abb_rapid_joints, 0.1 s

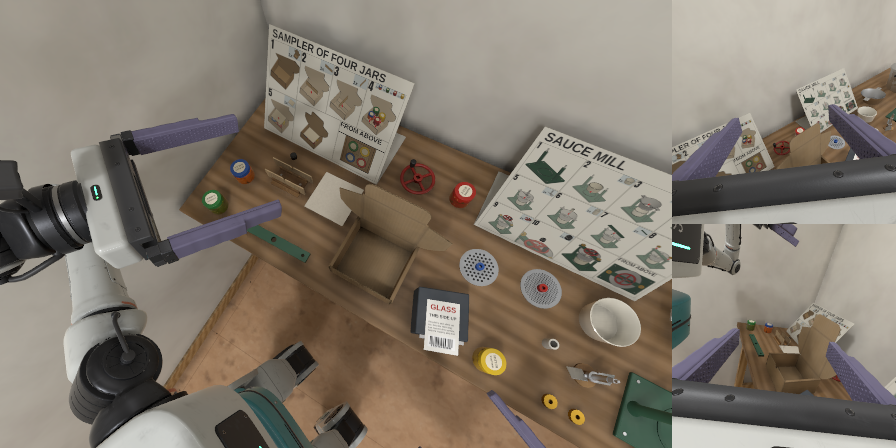R joints 7 31 13 121 -63 83 -57, 362 -129 1080, 9 99 -7, 99 -8 14, 128. L joints 38 77 37 141 -87 91 41, 365 303 1298, 93 -21 -29, -21 -98 1, 128. Torso joints 354. Base. Camera 338 73 1624, 17 29 -94, 76 -65 -6
T_ROB_R: MoveAbsJ [6.6,31.5,13.1,121.4,-63.0,82.6,-57.2], vmax, fine, tool0;
T_ROB_R: g_MoveTo 128.0;
T_ROB_L: MoveAbsJ [37.6,76.9,36.9,141.4,-87.1,90.7,40.9], vmax, fine, tool0;
T_ROB_L: g_MoveTo 128.0;
Set_torso [353.5];
Set_base [0.0,0.0,0.0];

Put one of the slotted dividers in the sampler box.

T_ROB_R: MoveAbsJ [6.8,31.5,12.9,121.3,-63.0,82.5,-57.1], vmax, fine, tool0;
T_ROB_L: MoveAbsJ [37.6,76.9,36.8,141.3,-87.2,90.6,40.8], vmax, fine, tool0;
Set_base [1.5,0.0,0.4];
